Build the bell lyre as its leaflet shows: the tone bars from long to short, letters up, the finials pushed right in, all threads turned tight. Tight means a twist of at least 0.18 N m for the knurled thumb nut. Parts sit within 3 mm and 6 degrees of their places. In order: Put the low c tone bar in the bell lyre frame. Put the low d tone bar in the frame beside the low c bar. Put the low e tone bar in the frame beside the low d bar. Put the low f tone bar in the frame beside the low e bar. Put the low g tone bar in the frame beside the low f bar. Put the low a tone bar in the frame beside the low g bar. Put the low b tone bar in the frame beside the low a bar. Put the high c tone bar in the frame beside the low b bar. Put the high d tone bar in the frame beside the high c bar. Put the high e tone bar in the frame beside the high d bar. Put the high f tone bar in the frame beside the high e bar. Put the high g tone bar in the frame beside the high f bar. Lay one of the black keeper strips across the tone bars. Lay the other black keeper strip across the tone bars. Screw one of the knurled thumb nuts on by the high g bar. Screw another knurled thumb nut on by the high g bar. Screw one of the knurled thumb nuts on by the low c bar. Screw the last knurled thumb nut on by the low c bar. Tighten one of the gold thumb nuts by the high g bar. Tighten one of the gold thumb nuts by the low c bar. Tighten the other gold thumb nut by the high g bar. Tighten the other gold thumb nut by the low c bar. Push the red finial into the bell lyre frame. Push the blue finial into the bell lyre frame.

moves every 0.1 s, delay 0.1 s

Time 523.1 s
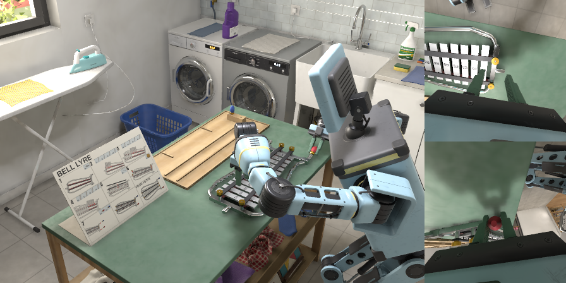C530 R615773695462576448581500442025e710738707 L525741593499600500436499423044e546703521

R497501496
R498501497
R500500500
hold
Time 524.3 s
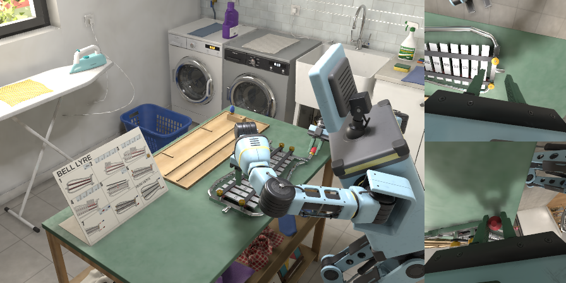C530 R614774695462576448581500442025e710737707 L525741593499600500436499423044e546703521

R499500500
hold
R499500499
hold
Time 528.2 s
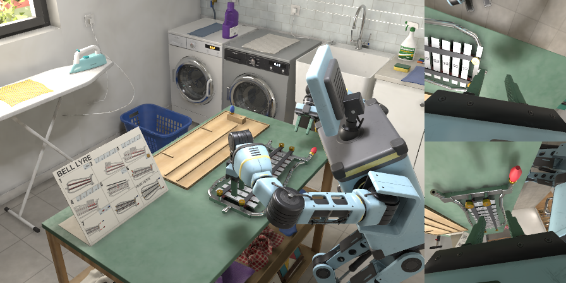C530 R600748701470576443589500454044e687731717 L520741577499600500447499415044e550703509

hold
hold
R492501509504499500500
R482501519509497500500
R472502528513496501500
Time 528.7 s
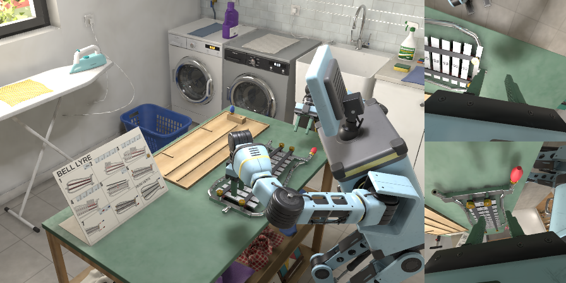C530 R598748702470578445589501454044e686731719 L520741577499600500447499415044e550702509

R466503535516495501500e465489526
R463503539517495501500
R463502539517495501500
R463502539518494500500
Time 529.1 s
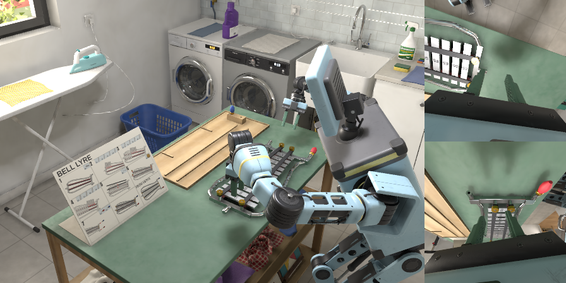C530 R582749719473589463592513463044e668724731 L520741577499600500447499415044e550703509

R463502540518494499500
R463502540517494499500
R463501540517494498500
R464501540518494498500
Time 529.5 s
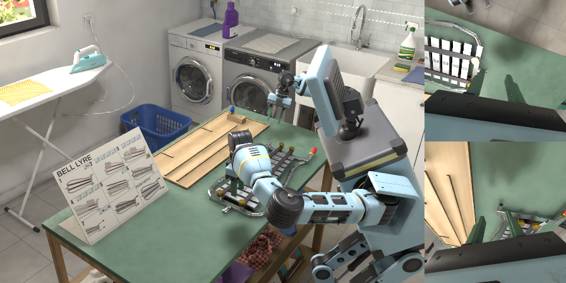C530 R568749733476595481595519475044e655719736 L520741577499600500447499415044e550702509

R463501540518493498500
R463501540517493497500
R463500540517494496500
R464500541518494496500
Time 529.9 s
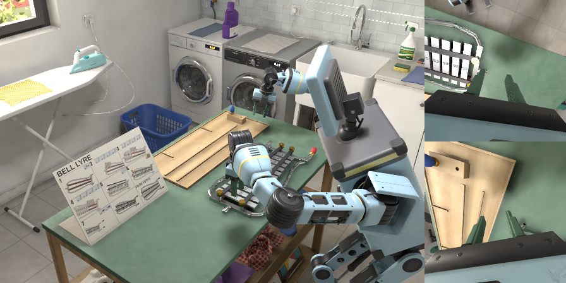C530 R552750750480598503597520489044e637716740 L520741577499600500447499415044e550702509

R464500541518493495500
R464499540517493494500
R464499540517494494500
R465502540517494494500
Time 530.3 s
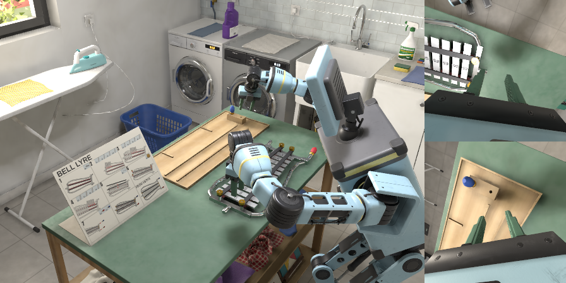C530 R536749768486596525599514503044e617715738 L520741577499600500447499415044e550702509

R468506539516494493500e456493487
R479511531514495494500
R491512521511496496500
R498510511506498498500
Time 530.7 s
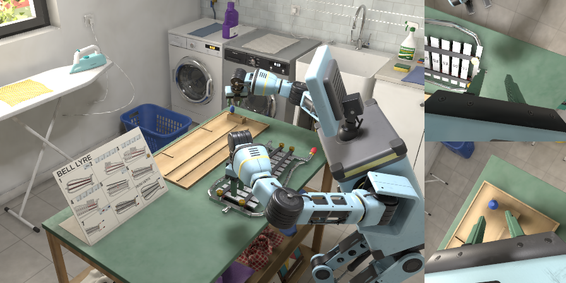C530 R522752783492589545599502513044e599713733 L519741577499600500447499415044e550703509

hold
hold
hold
R500507505
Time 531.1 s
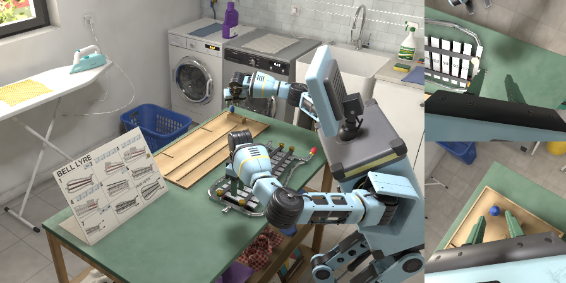C530 R522755785493587549599500515044e598714732 L520741577499600500447499415044e550703509

R499515510501500501500
R499519512
R499518512
R499515510
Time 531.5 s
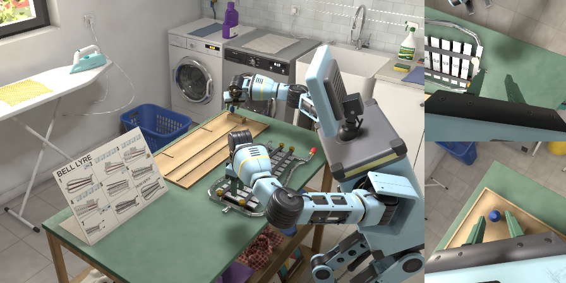C530 R521762790492586550599500515044e596716732 L520741577499600500447499415044e550703509

R499512507
R499508504
R499505502
R500502501
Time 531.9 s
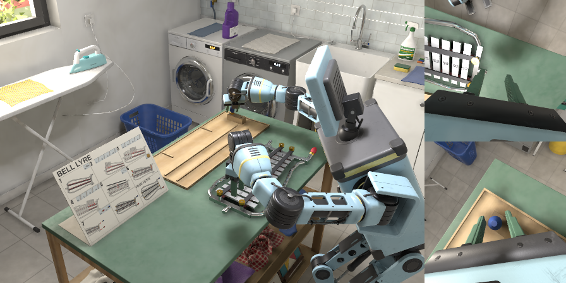C530 R521766792492586550599500515044e594718731 L520741577499600500447499415044e550703509

hold
hold
R500500500500500500460
R500500500500500500460
R500500500500499500464
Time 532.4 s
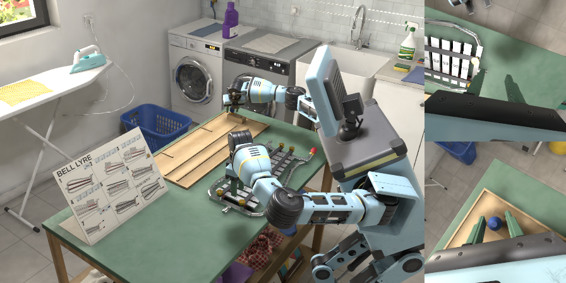C530 R521766792492586550599501515029e594718731 L520741577499600500447499415044e550703509

hold
R500497500
R500493500
R500486500
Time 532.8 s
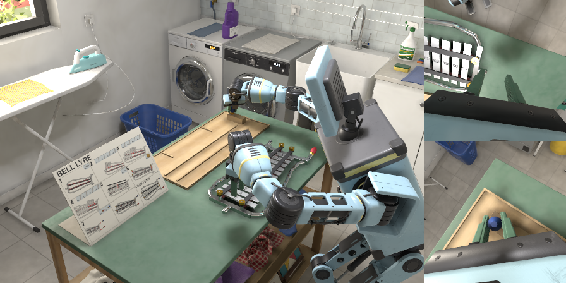C530 R521765792491586550599501516025e595717731 L520741577499600500447499415044e550703509

R500479500
R502474498497502501500
R504471495493504504500
R512476487487507508500
